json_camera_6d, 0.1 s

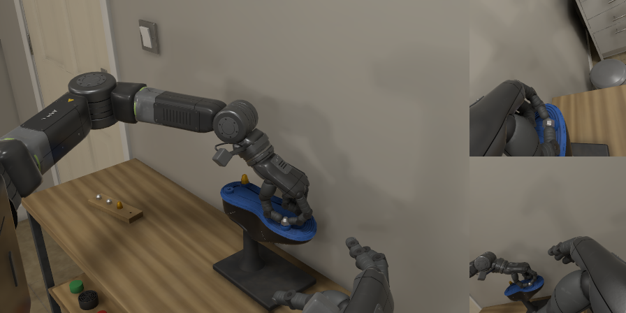R 106 144 688, -43 -15 89, 82 -47 31, 96, tips 15 -12 123, 21 106 124, 4 106 125, -13 107 122, -28 104 102. L 100 131 1070, 5 90 43, -90 -14 40, 4, tips 18 -33 106, 18 -60 107, 6 -44 63, -10 -42 56, -22 -41 51. Base. Camera 785, -6 -90 -43
{"right": {"position": [0.106, 0.144, 0.688], "rotation": [-0.375, -0.868, -0.326, 0.824, -0.473, 0.313], "gripper": 0.096, "thumb": [0.015, -0.012, 0.123], "index": [0.021, 0.106, 0.124], "middle": [0.004, 0.106, 0.125], "ring": [-0.013, 0.107, 0.122], "little": [-0.028, 0.104, 0.102]}, "left": {"position": [0.100, 0.131, 1.070], "rotation": [-0.423, 0.411, -0.807, -0.905, -0.144, 0.401], "gripper": 0.004, "thumb": [0.018, -0.033, 0.106], "index": [0.018, -0.060, 0.107], "middle": [0.006, -0.044, 0.063], "ring": [-0.010, -0.042, 0.056], "little": [-0.022, -0.041, 0.051]}, "base": [0.000, 0.000, 0.000]}

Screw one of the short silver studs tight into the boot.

{"right": {"position": [0.106, 0.144, 0.688], "rotation": [-0.376, -0.868, -0.326, 0.823, -0.474, 0.313], "gripper": 0.096, "thumb": [0.015, -0.012, 0.123], "index": [0.021, 0.106, 0.124], "middle": [0.004, 0.106, 0.125], "ring": [-0.013, 0.107, 0.122], "little": [-0.028, 0.104, 0.102]}, "left": {"position": [0.101, 0.131, 1.070], "rotation": [-0.731, 0.325, -0.600, -0.680, -0.286, 0.675], "gripper": 0.000, "thumb": [0.018, -0.038, 0.104], "index": [0.019, -0.056, 0.106], "middle": [0.006, -0.044, 0.063], "ring": [-0.010, -0.042, 0.056], "little": [-0.021, -0.041, 0.051]}, "base": [0.000, 0.000, 0.000]}
